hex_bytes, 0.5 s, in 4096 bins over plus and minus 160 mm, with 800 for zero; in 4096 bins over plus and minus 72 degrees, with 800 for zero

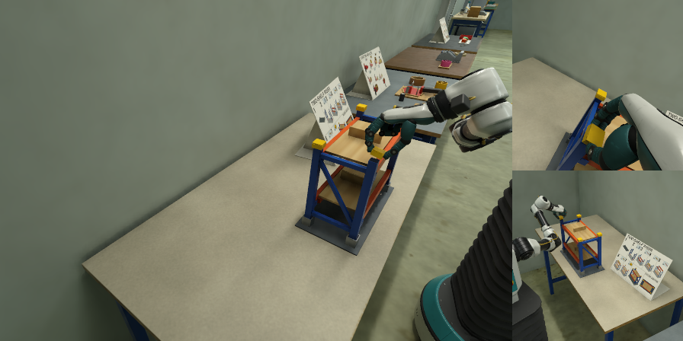R 304 347 609, -27 96 -4, -78 -20 59, 23, tips 15 29 123, 23 67 125, 7 68 125, -10 43 56, -22 42 51. Base. Camera 679, 0 56 83, 100 0 0

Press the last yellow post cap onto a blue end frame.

7EB7D98607FF7FD80EE94800800800800800800800800800800800800800800800800800800
